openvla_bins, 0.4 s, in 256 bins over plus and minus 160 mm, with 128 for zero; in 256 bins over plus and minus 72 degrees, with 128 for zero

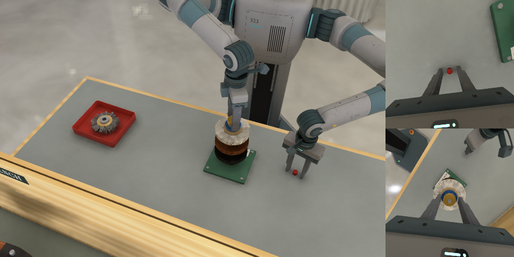R 135 -27 1168, 3 67 74, 12 73 -67, 54. L 375 157 1286, 3 67 74, -79 -44 43, 45. Base. Camera 1082, -3 -67 -74

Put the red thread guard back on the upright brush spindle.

128 128 128 125 76 71 108 128 128 128 128 128 128 23 128 128 128
